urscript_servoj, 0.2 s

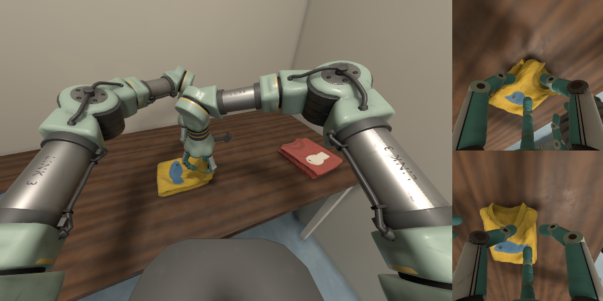R joints 110 1 -104 89 -103 88 72, 487 86 904, 14 5 -99, -97 22 -13, 43, tips 0 -30 147, 26 15 147, -26 15 147. L joints 104 13 -111 48 -96 111 -91, 618 133 905, -14 -6 -99, 5 -100 5, 48, tips 0 32 147, 28 -16 147, -28 -16 146. Torso joints 247. Base. Head 0 40. Camera 112 1 1292, 76 0 -65, 0 -100 0
servoj([1.9219, 0.0200, -1.8205, 1.5507, -1.7959, 1.5274, 1.2501]) # right
rq_move(177) # right
set_thumb([0.000, -0.030, 0.147]) # right
set_index([0.026, 0.015, 0.147]) # right
set_middle([-0.026, 0.015, 0.147]) # right
servoj([1.8175, 0.2241, -1.9455, 0.8421, -1.6839, 1.9314, -1.5913]) # left
rq_move(169) # left
set_thumb([0.000, 0.032, 0.147]) # left
set_index([0.028, -0.016, 0.147]) # left
set_middle([-0.028, -0.016, 0.146]) # left
set_torso([0.247])
set_base([0.000, 0.000, 0.0000])
set_head([0.0005, 0.6994])

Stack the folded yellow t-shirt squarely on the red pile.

servoj([1.9063, 0.0213, -1.8100, 1.5656, -1.8256, 1.5259, 1.4676]) # right
set_middle([-0.026, 0.015, 0.146]) # right
servoj([1.8104, 0.2258, -1.9515, 0.8358, -1.6790, 1.9345, -1.6900]) # left
rq_move(170) # left
set_index([0.027, -0.016, 0.147]) # left
set_middle([-0.027, -0.016, 0.146]) # left
